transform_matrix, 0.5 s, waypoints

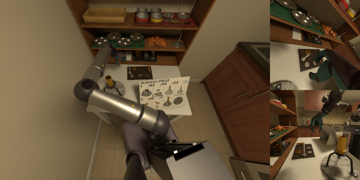R 655 59 261, -1 0 -100, 57 -82 0, 40, tips 15 19 125, 23 75 125, 6 74 126, -10 40 66, -21 39 60. Base. Camera 7 135 835, 49 -16 -86, -31 -95 0
matrix: 0.823 0.567 -0.011 0.655 0.567 -0.823 -0.004 0.059 -0.011 -0.003 -1.000 0.261; gripper: 0.040; thumb: 0.015 0.019 0.125; index: 0.023 0.075 0.125; middle: 0.006 0.074 0.126; ring: -0.010 0.040 0.066; little: -0.021 0.039 0.060
base: 0.000 0.000 0.000

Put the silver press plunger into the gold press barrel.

matrix: 0.363 0.932 -0.002 0.729 0.932 -0.363 -0.001 -0.036 -0.001 -0.002 -1.000 0.180; gripper: 0.041; ring: -0.010 0.041 0.066
